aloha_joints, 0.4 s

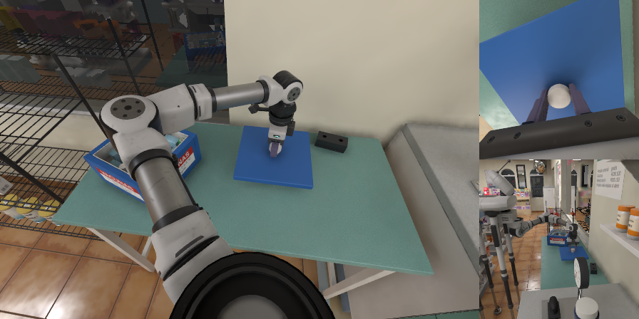R joints -47 99 94 104 82 84 41, 735 -40 88, 0 0 -100, 99 -12 0, 39. Torso joints 613. Base. Head 8 50. Camera 247 11 600, 64 9 -77, 14 -99 0
[-0.829, 1.728, 1.646, 1.820, 1.431, 1.460, 0.709, 0.35, 0.613, 0.000, 0.000, 0.000, 0.138, 0.874]

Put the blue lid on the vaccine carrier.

[-0.929, 1.829, 1.500, 1.812, 1.298, 1.575, 0.828, 0.23, 0.613, 0.000, 0.000, 0.000, 0.137, 0.874]
